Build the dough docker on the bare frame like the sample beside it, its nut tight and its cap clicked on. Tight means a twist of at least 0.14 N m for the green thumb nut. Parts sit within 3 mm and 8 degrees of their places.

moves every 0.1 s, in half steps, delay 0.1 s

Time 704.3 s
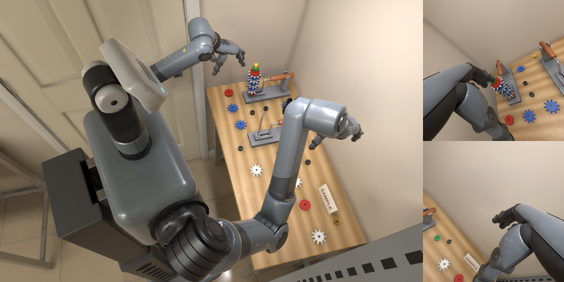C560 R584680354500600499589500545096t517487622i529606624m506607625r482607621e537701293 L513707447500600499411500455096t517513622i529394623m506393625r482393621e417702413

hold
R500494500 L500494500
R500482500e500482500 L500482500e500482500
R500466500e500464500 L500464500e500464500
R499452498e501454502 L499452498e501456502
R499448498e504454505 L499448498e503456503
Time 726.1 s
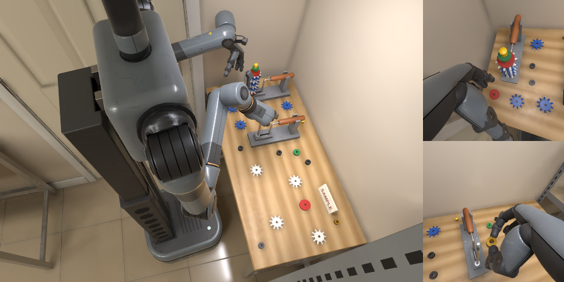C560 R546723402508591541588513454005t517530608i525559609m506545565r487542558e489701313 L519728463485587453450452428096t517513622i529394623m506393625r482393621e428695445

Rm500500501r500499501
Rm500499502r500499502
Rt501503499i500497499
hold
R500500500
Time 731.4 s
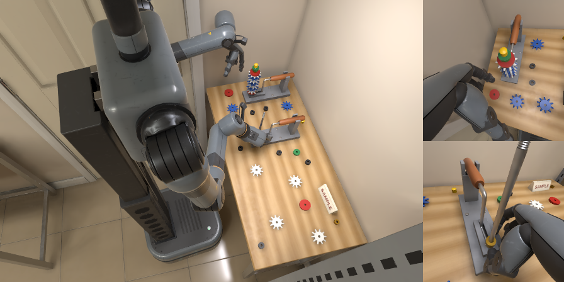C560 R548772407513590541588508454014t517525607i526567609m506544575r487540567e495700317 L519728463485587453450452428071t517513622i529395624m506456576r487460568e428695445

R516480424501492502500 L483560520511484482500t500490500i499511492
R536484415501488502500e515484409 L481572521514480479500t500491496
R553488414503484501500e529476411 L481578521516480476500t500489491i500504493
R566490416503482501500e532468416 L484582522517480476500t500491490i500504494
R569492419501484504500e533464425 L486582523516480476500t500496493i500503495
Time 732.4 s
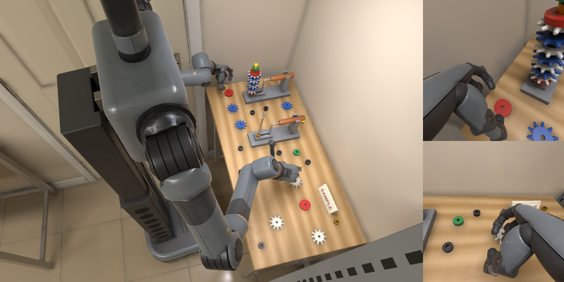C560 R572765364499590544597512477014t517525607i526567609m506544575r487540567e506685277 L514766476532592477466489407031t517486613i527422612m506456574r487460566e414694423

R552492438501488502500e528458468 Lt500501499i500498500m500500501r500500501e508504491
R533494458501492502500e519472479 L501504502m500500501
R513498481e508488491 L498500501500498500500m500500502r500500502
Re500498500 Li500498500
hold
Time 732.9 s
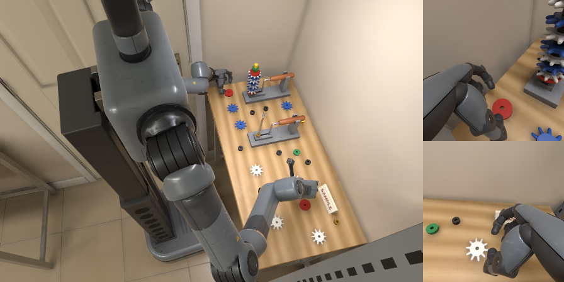C560 R583763350493589545598514486014t517525607i526567609m506544575r487540567e512676269 L514771477538591482469494405032t517487611i527420612m506456575r487460567e415695421

hold
hold
L511522496e509504516
L519544494e519508528
L514544498e519506526
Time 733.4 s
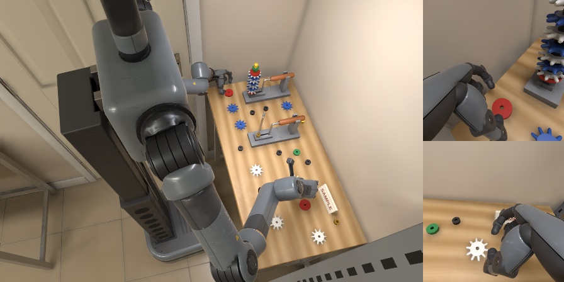C560 R583763351493589545598514486014t517525607i526567609m506544575r487540567e512676270 L514772477538591482469494405033t517487611i527420612m506456575r487460567e416695422

R500500500 L504534501e510504520
L500526500e507502515
L500516500t500498497i500503497e506502511
L499508498t500496497i500505497e504500505
Lt500495498i500505498e504502499
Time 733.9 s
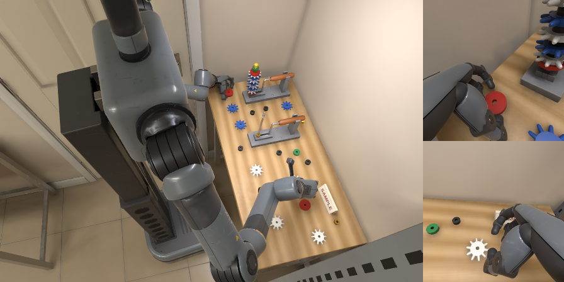C560 R583763351493589545598514486014t517525607i526567609m506544575r487540567e512676270 L517781477538591482469494405033t518487610i527420611m506456575r487460567e420696428

L502504499t499495500i499505500
Lt499495500i499505500
L500502500i499505500
Lt500499500i500501500
L498500501t500497500i500503499m500500498r500500498
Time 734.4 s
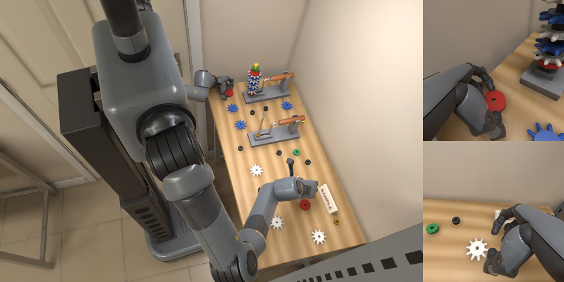C560 R583763350493589545598514486014t517525607i526567609m506544575r487540567e512676270 L517782476538591482469494405024t517482608i526427609m506456575r487460567e420696427

L498490501t500495499i499505498m500500497r500500497
L499474498i500504498
L503452489i500504499m500500497r500500497
L504436474500502500500t501497499i500503499m500500497r500500497
L505428456m500500497r500500497
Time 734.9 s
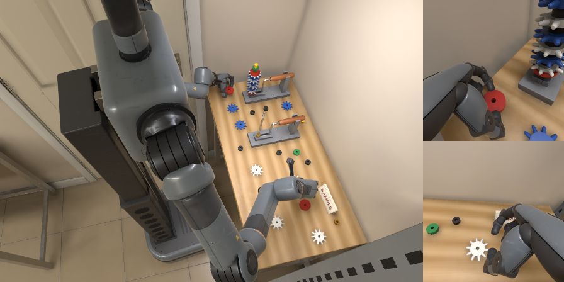C560 R583763351493589545598514486014t517525607i526567609m506544575r487540567e512676270 L517775475538591482469494405023t517481608i526428609m506456571r487460563e417695428

L507422443500504500500m500500497r500499498e464484486
L509424434t501497499i500504499m500500497r500499498e469484482
L510426432500504500500t500496499i499505499m500500497r500499498
L512428431t500495499i499506499m500500497r500499498
L511428429500504500500r500499498
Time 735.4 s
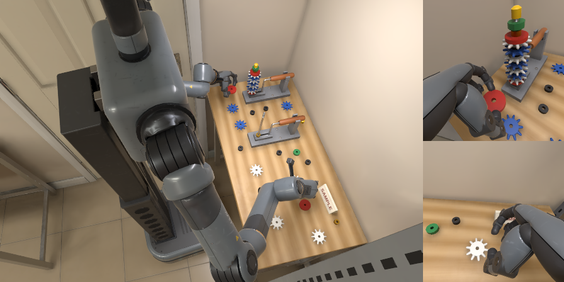C560 R583763350493589545598514486014t517525607i526567609m506544575r487540567e512676270 L519754458538591481466494406023t517481608i526427609m506456566r487458559e408691423

L513432429t501494499i499507498m500499498r500499498e490494476
L517432428498504501500e495498497
L519434427498504501500e499502511
L521436426500504500500r500500499e508506498
L527440426499504498500e521512502
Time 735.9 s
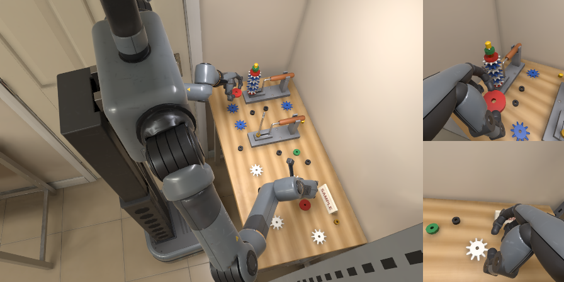C560 R583763350493589545598514486014t517525607i526567609m506544575r487540567e512676270 L523735438537591480464494407023t517481608i526428609m506455564r486457557e406690419

L537446423e537520509
L547456422500504500500e556528518
L555468428e573532533
L552482446e572528536
L542494466498502501500e555518516
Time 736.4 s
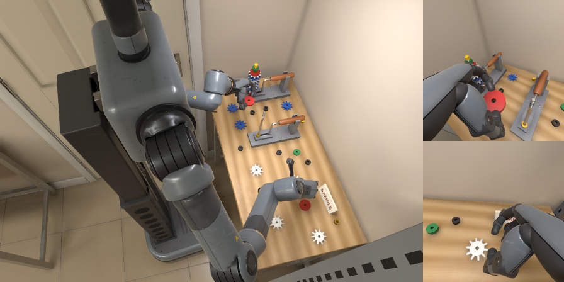C560 R583763350494589545598514486014t517525607i526567609m506544575r487540567e512676270 L533723419537591479461495408023t517481608i526428609m506455564r486457556e418696422

L522500483e528510502
L506500494t502496499i500504499
Lt502497499i500503499m500500501r500500501
Lm500501502r500501502
Lt500497499r500501503
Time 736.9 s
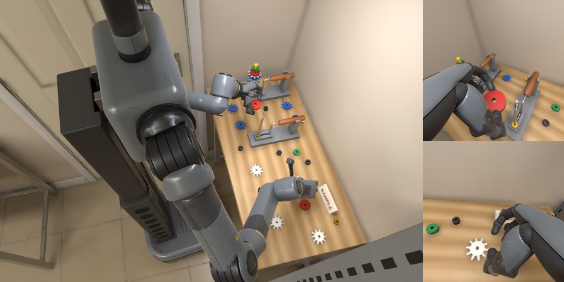C560 R583763350493589545598514486014t517525607i526567609m506544575r487540567e512676270 L538723414536591478461494408023t518481608i526428609m506455564r486457557e426698424

Lm500500502
hold
L499502503
hold
hold
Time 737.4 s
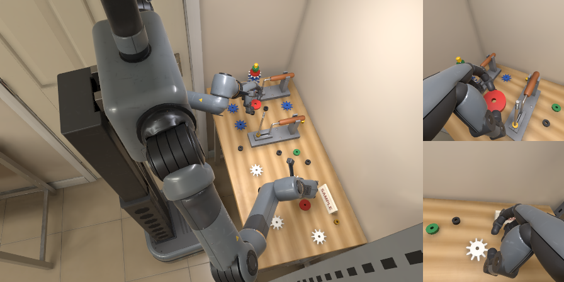C560 R583763350493589545598514486014t517525607i526567609m506544575r487540567e512676270 L538723415536591478460494408023t517481608i526427609m506455567r487458559e426698424

hold
L536504474503500501500e551510522
L565508452504500501500e595516535
L550508465m500501501e571508526
L519506488i500504499
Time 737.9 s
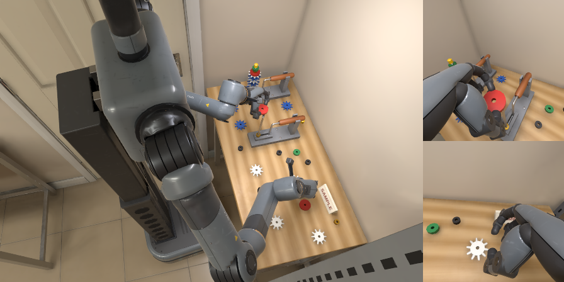C560 R582763350494589545598514486014t517525607i526567609m506544575r487540567e512676270 L546724409536591480460496408023t517481608i526427609m506455567r487458559e436700428

L499504498m500500499
L494506500m500500499
L494506502
L500508500m500500501
L502512499
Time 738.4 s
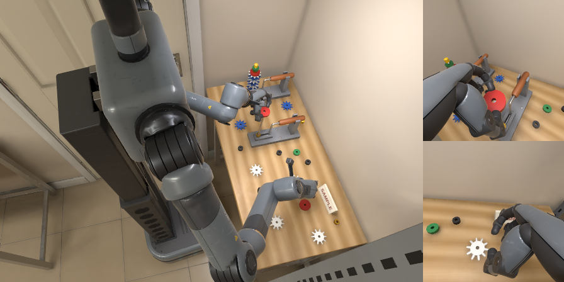C560 R582763350494589545598514486014t517525607i526567609m506544575r487540567e512676270 L547726408536591480461496408023t517481608i526427609m506456566r487458559e439700429

L502518499
L500534500
L499554503
L497574503
L499588503e499498511
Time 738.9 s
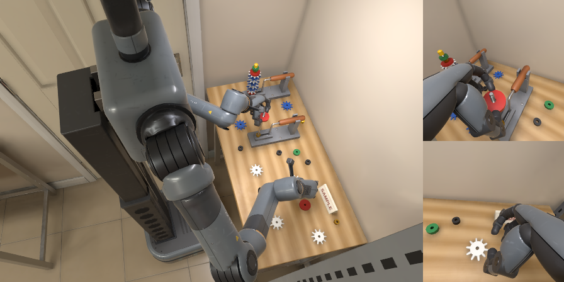C560 R583763350493589545598514486014t517525607i526567609m506544575r487540567e512676270 L547736408536591480461496408023t517481608i526427609m506456567r487458559e438700429

L501592502t501497499
L501594502m500500499
L499594503t501496499i499505498r500500499
L499586503t501498499i500504499
L498560501t501497499e514502504
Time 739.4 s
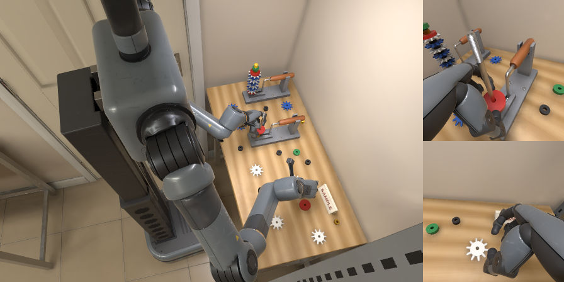C560 R583763350493589545598514486014t517525607i526567609m506544575r487540567e512676270 L547762409536591480461496408023t518481608i526427609m506456567r487458559e439700430

L500534500i500503499
L500516500t500499500i500501500
L500506500t500501500i500500499
Lt500502500i500499500
Lt500503500i500498500
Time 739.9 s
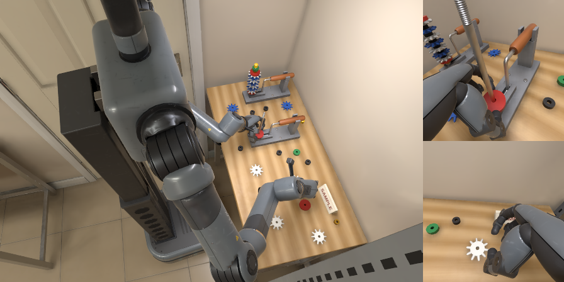C560 R583763351493589545598514486014t517525607i526567609m506544575r487540567e512676270 L547769409536591480461496408024t518481608i526426609m506456567r487458559e441700430

Lt500503500i500498500
L500500500t500504501i500495501m500500501r500500502
Lm500500505r500501505
Lm500500506r500501505
L499500498m500500506r500501505
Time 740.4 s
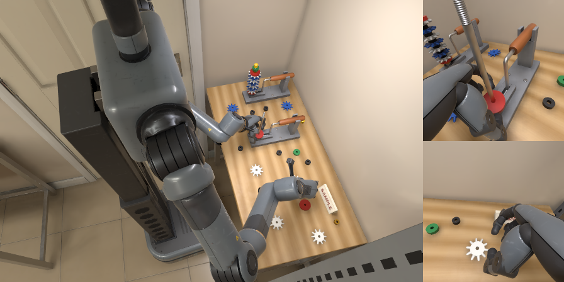C560 R583763350493589545598514486014t517525607i526567609m506544575r487540567e512676270 L547769409536591480461496408031t517486608i527421610m506456570r487459562e441700430

L497498499
L497498499m500500502r500500503
hold
Lm500500501
hold
L490496507
